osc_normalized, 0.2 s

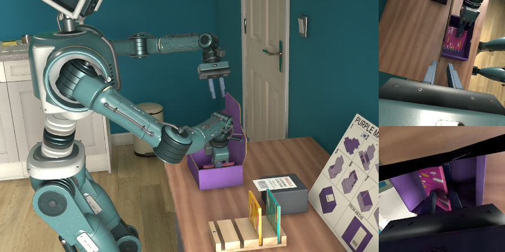R 460 -17 809, -1 46 -89, 4 -89 -46, 30. L 517 191 997, 5 -50 -86, -100 -5 -3, 26. Base. Camera 152 -1653 1520, 13 94 -32, 99 -15 -5

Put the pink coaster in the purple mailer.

[-0.003, -0.004, -0.020, 0.004, 0.004, 0.000, 0.53, 0.000, 0.000, 0.000, 0.000, 0.000, 0.000, 0.53, 0.000, 0.000, 0.000]
